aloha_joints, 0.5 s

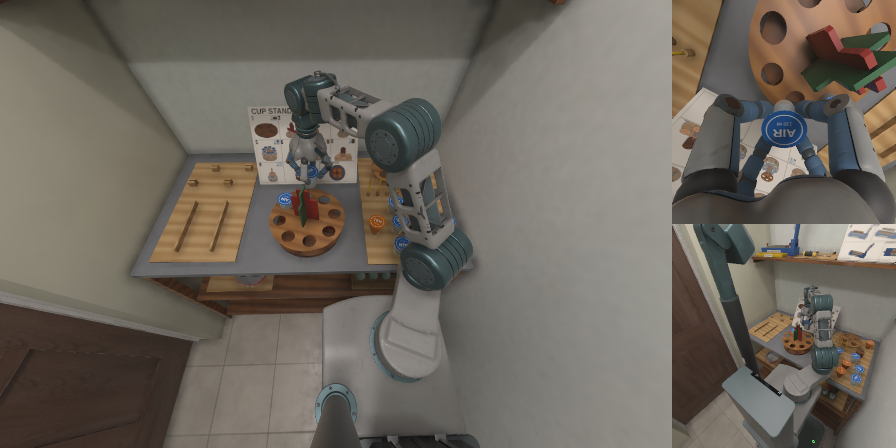R joints 21 -61 29 76 -1 71 -39, 570 238 190, 4 4 -100, 19 98 5, 48, tips 0 -33 157, 33 0 157, 0 34 157, -33 0 157. Torso joints 592. Base. Camera 11 163 731, 54 -1 -84, -2 -100 0
[0.367, -1.061, 0.515, 1.330, -0.011, 1.236, -0.672, 0.30, 0.000, -0.033, 0.157, 0.033, 0.000, 0.157, 0.000, 0.034, 0.157, -0.033, 0.000, 0.157, 0.592, 0.000, 0.000, 0.000]

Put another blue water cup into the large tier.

[0.323, -1.071, 0.684, 1.265, 0.019, 1.191, -0.706, 0.21, 0.000, -0.029, 0.156, 0.028, 0.000, 0.156, 0.000, 0.029, 0.156, -0.028, 0.000, 0.156, 0.592, 0.000, 0.000, 0.000]
